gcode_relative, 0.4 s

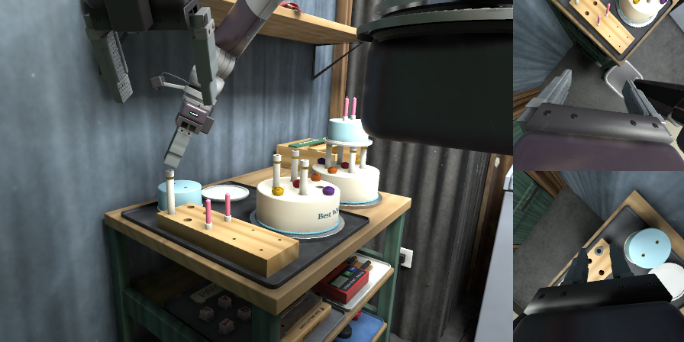R 604 51 161, 24 35 -90, 82 -57 0, 40. L 342 237 312, 23 -35 -91, -83 -55 0, 94. Base. Camera -9 472 323, 64 -73 -25, -75 -67 2

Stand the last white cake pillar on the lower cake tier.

T1 G91 G1 X5.9 Y7.9 Z-29.5
